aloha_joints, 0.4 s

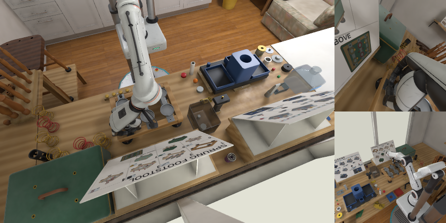R joints 5 43 78 -63 75 84, 717 -192 97, -2 0 -100, 0 -100 0, 2, tips 24 49 154, 26 81 156, 10 64 92, -15 60 81, -31 59 74. Torso joints 515. Base. Camera 1023 -87 798, -44 13 -89, 33 94 -2
[0.093, 0.750, 1.362, -1.097, 1.303, 1.475, 0.02, 0.024, 0.049, 0.154, 0.026, 0.081, 0.156, 0.010, 0.064, 0.092, -0.015, 0.060, 0.081, -0.031, 0.059, 0.074, 0.515, 0.000, 0.000, 0.000]

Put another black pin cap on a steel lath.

[0.093, 0.750, 1.364, -1.097, 1.302, 1.476, 0.04, 0.024, 0.046, 0.155, 0.026, 0.083, 0.156, 0.010, 0.064, 0.092, -0.015, 0.060, 0.081, -0.030, 0.059, 0.074, 0.515, 0.000, 0.000, 0.000]
